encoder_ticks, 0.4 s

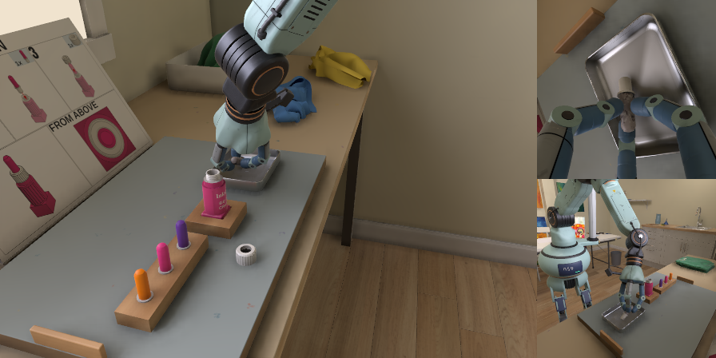R joints -18 46 90 -62 35 -64, 610 81 57, 41 -37 -83, -57 61 -55, 12, tips 0 -12 146, 12 7 146, -14 9 147. Torso joints 280. Base. Camera 185 643 417, 47 -73 -50, -85 -53 -2
1843,2570,3072,1339,2448,1317,12,0,-12,146,12,7,146,-14,9,147,280,0,0,2048

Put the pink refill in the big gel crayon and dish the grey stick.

1845,2571,3072,1341,2445,1315,14,0,-14,146,14,8,146,-16,10,147,280,0,0,2048
